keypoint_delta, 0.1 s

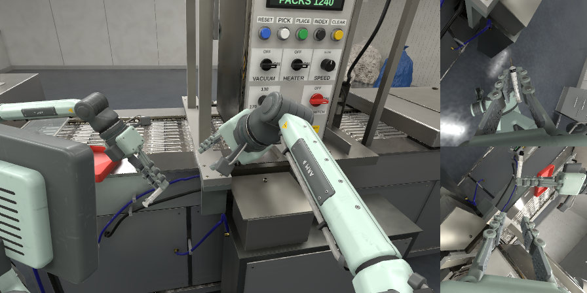R -8 290 514, -45 65 62, -59 -73 34, 34. L -145 405 565, 56 83 -3, 71 -50 -48, 12. Camera 1446, 2 46 89, 100 -4 0

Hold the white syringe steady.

R458518505502516473493524473 L499498481498501509514491495
